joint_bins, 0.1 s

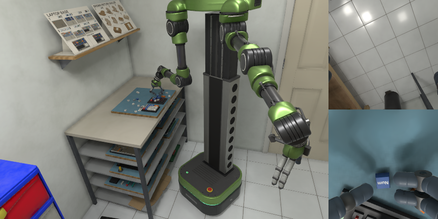R joints 101 -12 105 39 -82 104, 86 -551 34, 0 0 -100, -89 46 0, 22, tips 0 -20 129, 12 20 131, -12 19 131. L joints 50 78 3 -31 -107 -52, 468 760 295, 0 0 -100, -100 0 0, 126, tips 0 75 145, 12 -74 147, -12 -74 147. Torso joints 771. Base. Camera 1117 954 906, -51 -70 -49, -77 63 -10

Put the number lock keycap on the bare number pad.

128 128 127 128 128 128 27 128 129 128 128 127 128 128 127 128 128 128 127 128 128 128 255 128 128 128 128 128 128 128 128 128 128 128 128 128
